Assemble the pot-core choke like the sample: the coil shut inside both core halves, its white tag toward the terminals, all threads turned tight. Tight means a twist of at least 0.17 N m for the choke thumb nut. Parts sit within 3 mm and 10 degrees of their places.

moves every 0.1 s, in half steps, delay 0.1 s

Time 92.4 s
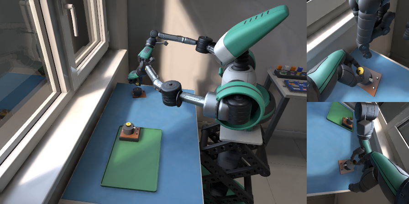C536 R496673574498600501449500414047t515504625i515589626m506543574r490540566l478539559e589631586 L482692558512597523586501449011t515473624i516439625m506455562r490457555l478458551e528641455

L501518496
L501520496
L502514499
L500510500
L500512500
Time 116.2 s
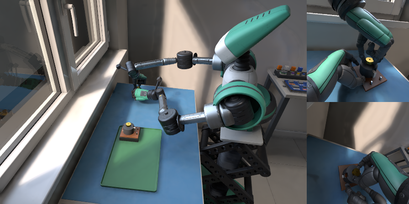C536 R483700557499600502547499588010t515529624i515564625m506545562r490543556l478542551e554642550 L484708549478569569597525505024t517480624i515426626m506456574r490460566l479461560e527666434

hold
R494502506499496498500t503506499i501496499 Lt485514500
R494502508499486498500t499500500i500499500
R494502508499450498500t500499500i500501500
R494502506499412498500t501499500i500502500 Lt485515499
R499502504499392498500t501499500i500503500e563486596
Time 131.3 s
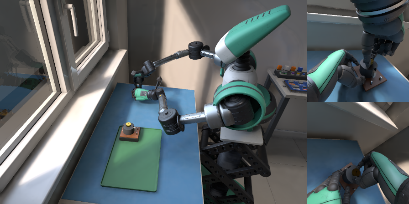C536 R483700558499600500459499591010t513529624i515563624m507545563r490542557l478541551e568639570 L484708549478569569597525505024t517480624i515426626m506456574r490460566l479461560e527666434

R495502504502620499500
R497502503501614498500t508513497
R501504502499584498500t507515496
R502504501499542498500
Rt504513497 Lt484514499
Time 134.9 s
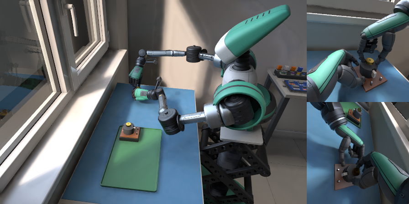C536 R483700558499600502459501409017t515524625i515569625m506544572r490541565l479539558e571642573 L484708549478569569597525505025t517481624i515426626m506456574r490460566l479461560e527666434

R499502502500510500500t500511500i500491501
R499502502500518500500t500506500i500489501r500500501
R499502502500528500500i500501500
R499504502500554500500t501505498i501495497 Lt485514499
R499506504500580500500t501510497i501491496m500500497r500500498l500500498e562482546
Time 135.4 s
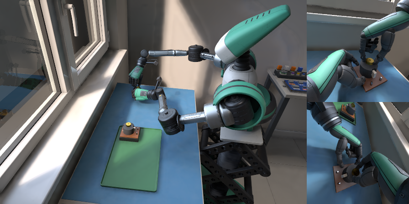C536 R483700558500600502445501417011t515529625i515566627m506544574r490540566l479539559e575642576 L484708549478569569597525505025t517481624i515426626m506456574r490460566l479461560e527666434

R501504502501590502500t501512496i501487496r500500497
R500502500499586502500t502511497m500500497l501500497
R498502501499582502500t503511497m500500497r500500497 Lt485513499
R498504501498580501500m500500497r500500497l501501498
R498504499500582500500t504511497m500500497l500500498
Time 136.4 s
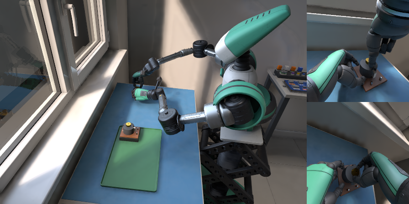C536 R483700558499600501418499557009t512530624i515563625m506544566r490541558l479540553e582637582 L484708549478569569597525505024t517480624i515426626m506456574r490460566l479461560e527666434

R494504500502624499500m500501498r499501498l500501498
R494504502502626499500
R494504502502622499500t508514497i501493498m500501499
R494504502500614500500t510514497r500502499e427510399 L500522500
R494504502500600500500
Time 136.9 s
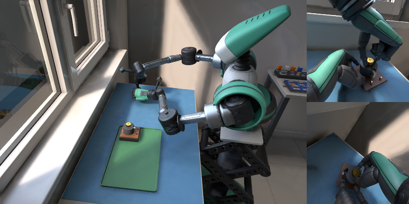C536 R483700558499600501512499599010t510529624i515562625m506545563r490542556l478542551e562641563 L484708549478569569597526505024t517480624i515426626m506456574r490460566l479461560e527666434

R497504503502564499500
R497504503 Lt484514499
R495504506499506498500
hold
hold
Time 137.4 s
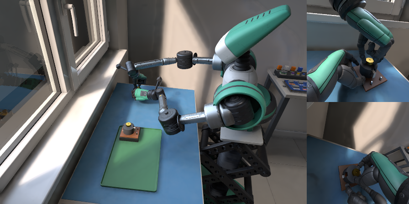C536 R483700557499600502548499587010t512530624i515564625m506545563r490543556l478542551e554642549 L484708549478569569597526505024t517480624i515426626m506456574r490460566l479461560e527666434

R497504503
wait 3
Rt507511497i501492498 Lt484515498
Rt503505499i500497499
Rt500499500i500501500
Ri500501500 L500522500
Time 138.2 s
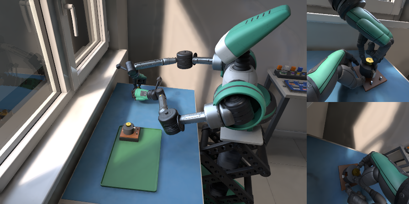C536 R483700557499600502549499587011t512529624i515565625m506545563r490543556l478542551e554642549 L484708549478569569597525505024t516480623i515426626m506456574r490460566l479461560e527666434

Rt501498500i500502500 Lt484514499
Rt502498500i500502500
Rt502495500i500504500m500500501
Rt503494500i500504500m500501504r500499502l500499501 Lt485513499
Rt504494500m500498507r500498506l501498505
Rt504495500m500498508r500498504l500498504
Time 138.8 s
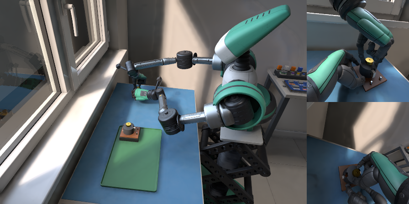C536 R483700558499600502549499587018t513524624i515569625m506545565r490543557l478541551e554642549 L484708549478569569597525505024t516480623i515426626m506456574r490460566l479461560e527666434

Rm500499506r500498507 Lt484513500
Rt503498500m500500505l501499503
R497504505t501500500m500500502r500500505l501499503
R495504506500494500500t499502500m500500502r500500502
R497504503500488500500t498500500l500500503
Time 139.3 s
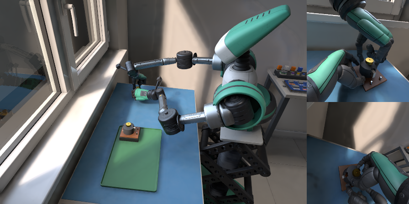C536 R483700558500600502549499587021t517520624i515570625m506543573r490540565l479539557e554642549 L484708549478569569597525505024t516479624i515426626m506456574r490460566l479461560e527666434

R499504502500480500500t499505499i501495499l500501501
R499504502500472500500t499509499i501491498m500500497r500500497l500501499 Lt484514499
R499504502499476498500l501500497
Rt499498501i499504501m500500501r500500501l500500501
Ri499507502m500500502r500500502
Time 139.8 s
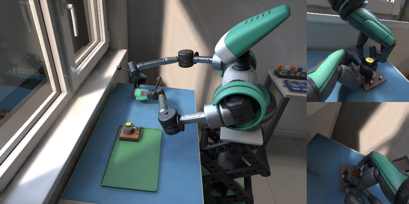C536 R483700558500600502532499595012t516527624i516564624m506543571r490540563l479539557e557642555 L484708549478569569597525505024t516480624i515426626m506456574r490460566l479461560e527666434

Rt499495501i499507501l500500502
R497504503500500500500m500500501r500500501
Rt499494501i500504500 Lt484515499
Rt499494500i500502500
R498506501t499494500
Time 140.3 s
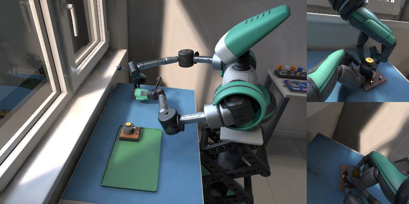C536 R483700558499600502532499595019t515524625i515572625m507543574r490540566l479539559e557642555 L484708549478569569597525505024t516480624i515426626m506456574r490460566l479461560e527666434

hold
R498506501500498500500t500495500
R498506501500492500500
R498506499499482498500t500495501
R496506499499474498500t499494501
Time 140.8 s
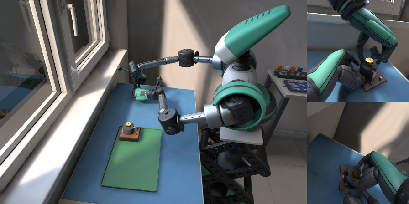C536 R483700558499600502528499596022t516522624i515573625m507543574r490540566l479539559e557642556 L484708549478569569597525505024t516480624i515426626m506456574r490460566l479461560e527666434

R496506499500478500500
R498506501 Lt484516499
hold
hold
R497502497499498498500t499501501i500497500 Lt484516498
R498498494497496497500t499503500i500496500m500500499
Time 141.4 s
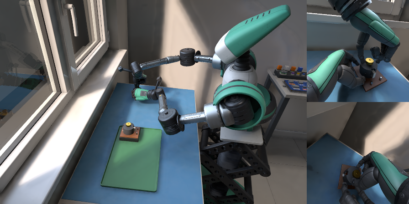C536 R483700558499600502516498599021t516522624i515573625m507543574r490540566l479539559e560642559 L484708549478569569597525505024t516480624i515426626m506456574r490460566l479461560e527666434

R497498497497490497500t500508499i501491499m500500497r500500497l500501498
R498498501499482498500t500512497i501487497l501500497 L500522500
R499500502500448500500t500499500i500501500m500500501r500500501l500500501e531486545 Lt484515499
R499500502500410500500i499505501r500500502l500500502
R499500502500392500500t499494501i499505501l500500502 Lt484514499
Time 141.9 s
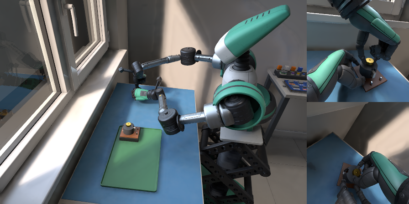C536 R483700557500600501498499600011t515529623i515565625m507543572r490540564l479539557e562641563 L484708549478569569597525505025t516481624i515426626m506456574r490460566l479461560e527666434

R501500502500388500500t500497500e577486573
R499502502498388499500t500499500i500501500
R499502502498388499500t500501500i500499500
R499502502498390501500i500499500e560490540 Lt484513499
R499500502498394501500
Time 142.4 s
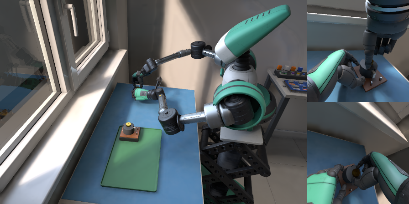C536 R483700557501600501411501545018t515524624i515570626m507543574r490540566l479539559e583637582 L484708549478569569597525505025t516481624i515426626m506456574r490460566l479461560e527666434

R497500503498404501500e528488516
R495500504498414501500
R495500504498418501500
R495500504498418501500
R497502503498418501500
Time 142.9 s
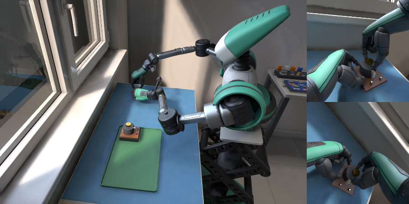C536 R483699557501600502404501473017t515524624i515569626m507543574r490540566l479539559e587636584 L484708549478569569597525505024t516480624i515426626m506456574r490460566l479461560e527666434

R497502503498412501500
R497502503499400498500
R498502501498408501500
R498502499498446501500 Lt485513499
R498502501500482500500
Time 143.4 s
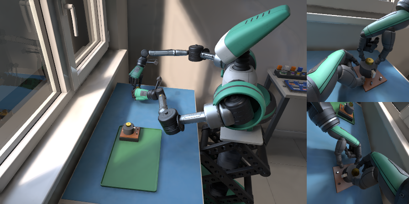C536 R483700558500600501456500410017t515524624i515569626m507543574r490540566l479539559e572643573 L484708549478569569597525505024t516480624i515426626m506456574r490460566l479461560e527666434

L500520500
R499502504
hold
Rt500501500i500497500
R498504501500502500500t500507500i500492500
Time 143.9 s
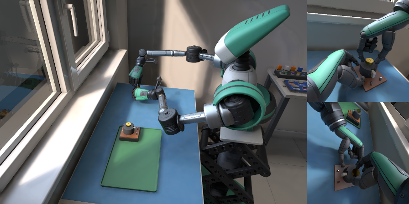C536 R483700558500600501459501409017t515525624i515569626m507543574r490540566l479539559e572642573 L484708549478569569597525505024t516480624i515426626m506456574r490460566l479461560e527666434

R498504501500506500500t500509500i501491500 Lt485512499
R501504502500516500500t501505499i501494498
R501502502500526500500t501507498i501492497m500500497r500500497l500500498
R499502502500550500500t501510497i501489496l501500497
R499502502500576500500m500500497r500500497e557484543
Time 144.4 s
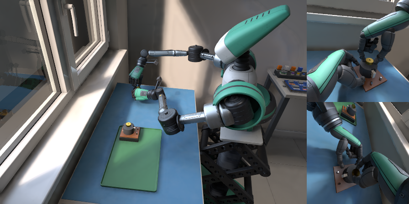C536 R483700558500600501441501419010t515529624i515564625m507543572r490540564l479539558e577643578 L484708549478569569597525505024t516480624i515426626m506456574r490460566l479461560e527666434

R499502502501590502500t502510497i502489497m500500497r500500497l501501497
R501500502501588502500m500500497r500500497
R498502501498582501500m500500497r500500497l500500498
R498502501498582501500m500500497r500500497l500500498 L499522498
R498502501500584500500
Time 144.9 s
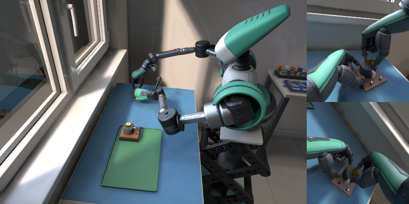C536 R483700557500600501403500475009t515530624i516564625m507543568r490540560l479540554e587638584 L484708549478569569597525505024t516480624i515426626m506456574r490460566l479461560e527666434

R498502501500586500500m500500497r500501498l500501498
R498502501500594500500
R498502501502608499500 Lt485512500
R498502501502618499500t502509498m500501498r499501499l500501499
R496502501502622499500e422508442
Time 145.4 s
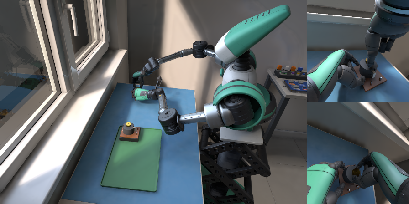C536 R483700557500600500417500556009t515530624i516564625m507544565r491541558l479541552e582637582 L484708549478569569597525505024t516480624i515426626m506456574r490460566l479461560e527666434

R496502501502622499500 Lt485512499
R499500502502622499500t503510498m500501499r500501499
R498502501499620498500e421514407 Lt485513499
R498502501499618498500
R500502500501596498500
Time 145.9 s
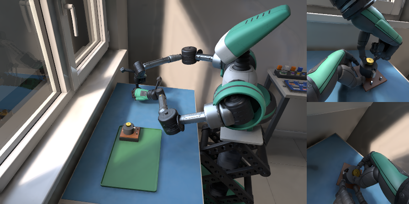C536 R483700558499600500509500600011t514529624i516563625m507545563r490542556l478542551e563641564 L484708549478569569597525505024t516480625i515426626m506456574r490460566l479461560e527666434

R502502499501554498500 L500522500
Rt504510498i500492498r500501499l500500499
R500502500t505508498i500493498
R500502500499500498500t504510498i500492498 Lt485514498
R498502501t504511497i501491497
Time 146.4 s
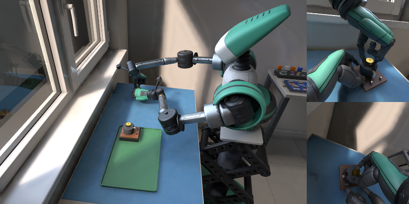C536 R483699558499600501542499591011t515529624i515563625m507545562r490543556l478542551e555642552 L484708549478569569597525505024t517480625i515426626m506456574r490460566l479461560e527666434

Ri501490497
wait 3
R498500501
hold
hold
R498502501500496500500t502509498i501492498
R498502501500486500500t501503499i500497499 Lt485513500
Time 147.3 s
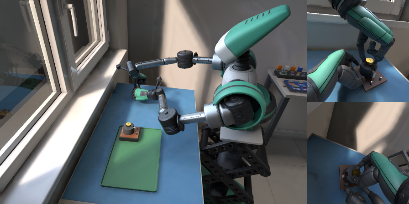C536 R483699558500600501541499591010t515529624i515564625m507545562r490543556l478542551e555642552 L484708549478569569597525505024t516480624i515426626m506456574r490460566l479461560e527666434

R498500501500448500500t500499500i500501500
R498500501499410498500t500498500i500501500e551486585
R499502502499388498500t500497500i500501500
R501502502499384498500t500497500i500501500
R501500502498384499500i500502500e579484580 Lt485514499
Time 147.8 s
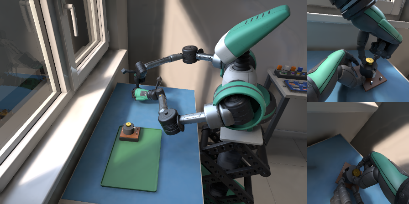C536 R483700557500600502477499597014t515527624i515566625m507545562r490543556l478542551e564640566 L484708549478569569597525505024t517480624i515426626m506456574r490460566l479461560e527666434

R498502501498384499500t500498500
R498502501498384501500m500500501r500500501l500500501
R499502502498386501500i500501500m500499505r500498504l500499503e568488544 Lt485514499
R497502503498396501500m500498507r500499503
R497500503498406501500m500499505e528484516
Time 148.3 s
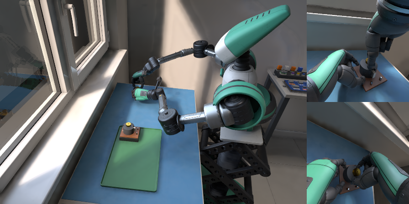C536 R484700557501600501405500530017t515525624i515569625m507544565r490542558l478541552e583637582 L484708549478569569597525505024t516480624i515426626m506456574r490460566l479461560e527666434

R497502503498426501500r500500502l500500502
R494498506499460502500m499500502
R495502504498486501500m499499503
Rm500499503r500500502l501498503 Lt486515499
Rm500500502l501498503
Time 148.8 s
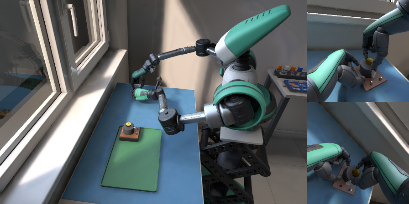C536 R483700557500600501401500487017t515525624i515569625m506543571r490541560l478541555e587635584 L484708549478569569597525505024t517480624i515426626m506456574r490460566l479461560e527666434

Rm500500502r500500502l501499503
R499502502501502502500t500504500i500495500m500501503r500499504l501500503
R499502504498500507500t500509500i501490500r500499504
R499504504497500509500t500503500i500496499m500501501l500500501
Rt501514496i502485495m500500498r500500499l500500499 Lt485515498
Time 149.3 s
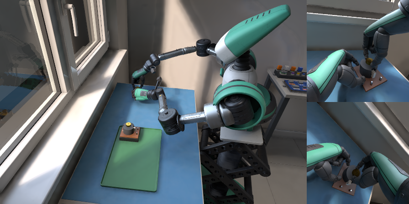C536 R483700557496600500401496488011t515529625i515565626m506543574r490540566l479539560e589636585 L484708549478569569597525505024t517480624i515426626m506456574r490460566l479461560e527666434

Rt503528488i505472487m500500497r500500497l500500497
Rt504538481i507463480m500500497
Ri507464481m500500497r500500497l501501497
Rt505537482i507464481m500500497r500500497
R498500501501502502500m500500497l501501498
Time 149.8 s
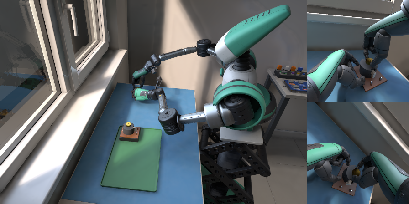C536 R483700557495600500401495488008t515531623i516563625m507544570r490540562l479539556e590636585 L484708549478569569597525505025t517481624i515426626m506456574r490460566l479461560e527666434

Rm500500497r500500497l500500498 Lt486514499
R498500501500504500500 Lt486513499
R496500501500514500500m500500497r500501497l500500498
R496500501498526501500
R498500501498530501500m500500497l500501498 Lt486513500
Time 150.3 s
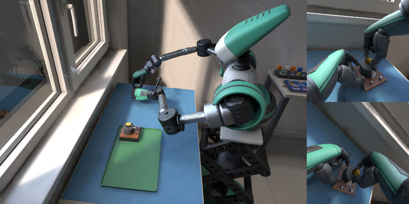C536 R483700557494600500400494498008t514531624i516563625m507544566r491541558l479540553e590636585 L484708549478569569597525505024t517480623i515426626m506456574r490460566l479461560e527666434

R498500501500530500500m500501498r499501498 Lt486512500
R496500501500532500500
R496500501500528500500
Rt510537482m500501499r500502499l500501499
hold
